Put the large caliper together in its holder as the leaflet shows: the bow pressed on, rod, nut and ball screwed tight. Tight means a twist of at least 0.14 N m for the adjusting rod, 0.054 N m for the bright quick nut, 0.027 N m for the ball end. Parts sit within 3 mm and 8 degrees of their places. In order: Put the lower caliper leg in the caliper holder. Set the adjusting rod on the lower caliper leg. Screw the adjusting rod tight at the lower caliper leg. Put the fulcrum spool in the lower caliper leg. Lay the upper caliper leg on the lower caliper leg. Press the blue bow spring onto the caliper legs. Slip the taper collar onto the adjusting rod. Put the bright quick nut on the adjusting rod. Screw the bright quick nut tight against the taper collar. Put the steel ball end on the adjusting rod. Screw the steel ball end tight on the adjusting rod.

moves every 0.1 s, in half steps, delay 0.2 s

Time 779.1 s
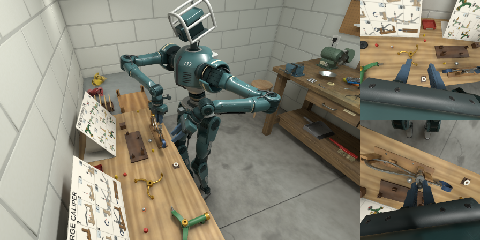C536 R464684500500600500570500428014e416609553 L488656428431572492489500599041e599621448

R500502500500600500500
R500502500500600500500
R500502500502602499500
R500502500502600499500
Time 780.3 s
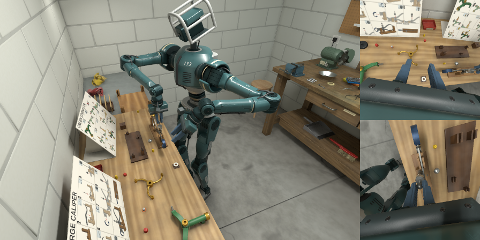C536 R464685499500600500402500482014e416609553 L488656428431572492489500599041e599621448

R500504500502600499500
R500504500502600499500
R500502500502600499500
R500502500500600500500
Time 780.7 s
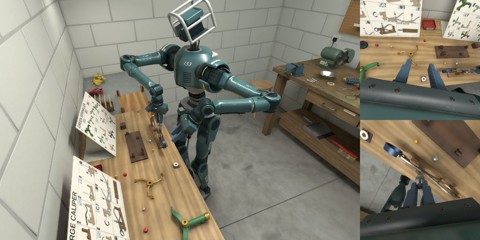C536 R464685500500600500414500551014e416609553 L488656428431572492489500599041e599621448

R500502500500602500500
R500504500500600500500
R500502500502602499500
R500502500502600499500
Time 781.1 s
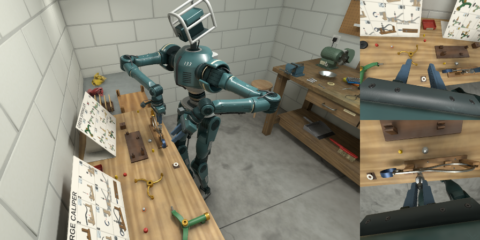C536 R464685500500600500469500595014e416610553 L488656428431572492489500599041e599621448

R500502500500590500500
R500504500501578502500
R500504500502550499500
hold
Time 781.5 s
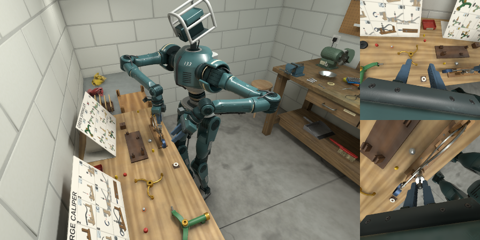C536 R464685500500600500532500595014e416610553 L488656428431572492489500599041e599621448

R500504500500504500500
hold
hold
R500500500500500500500
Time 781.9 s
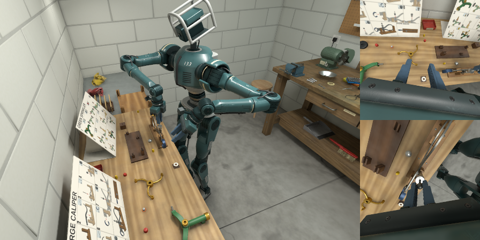C536 R464685500500600500542500591014e416610553 L488656428431572492489500599041e599621448

hold
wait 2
R500502500500470500515
R500502500500440500510
R500504500500414500500
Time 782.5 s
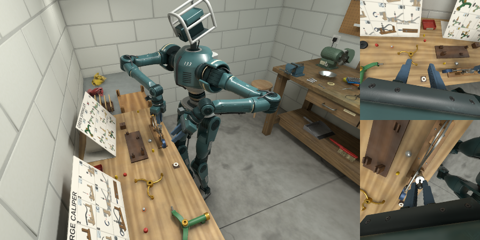C536 R464685500500600500529500596019e416610553 L488656428431572492489500599041e599621448

R499502498500402500500
R500500500500394500500
R500498500500392500500
R500500500500392500500
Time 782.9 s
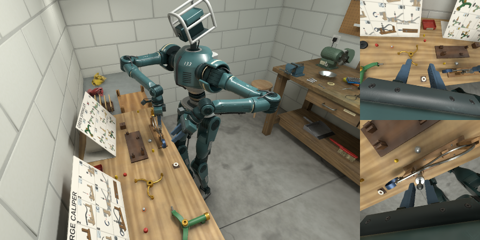C536 R464685500500600500470500595024e416611553 L488656428431572492489500599041e599621448

R500500500500392500500
R500500500500392500500
R500500500500392500500
R500500500499392498500
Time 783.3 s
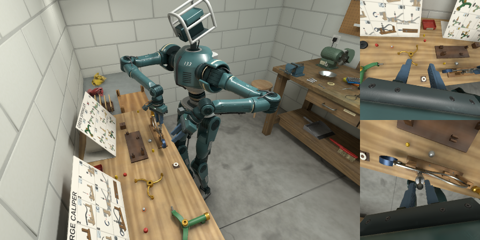C536 R464685500499600500408500538024e415611553 L488656428431572492489500599041e599621448

R500500500499392498500e499496503
R500500500500394500500
R500500500500392500500
R500500500500394500500
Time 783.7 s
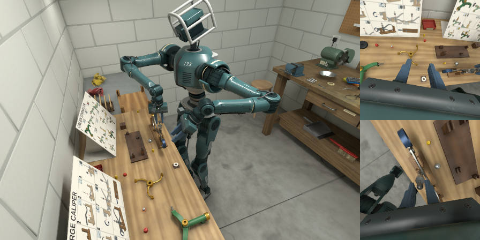C536 R464685500500600500404500472024e415611553 L488656428431572492489500599041e599622448

R498502501500394500500
R500500500500392500500
R500500500500392500500
R500500500500392500500e500494500
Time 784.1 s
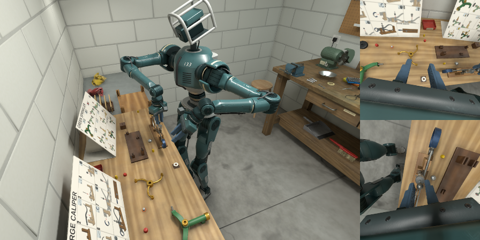C536 R464685500500600500450500414024e415612553 L488656428431572492489500599041e599622448

R500500500500392500500
R500500500500392500500
R500500500499392498500
R500500500499392498500
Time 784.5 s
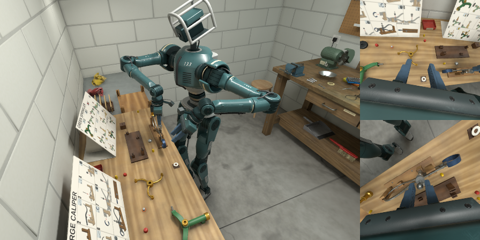C536 R464685500499600500525500403024e415611553 L488656428431572492489500599041e599621448

R500500500500396500500
R500500500500408500500
R500500500500430500484
R500500500500484500500
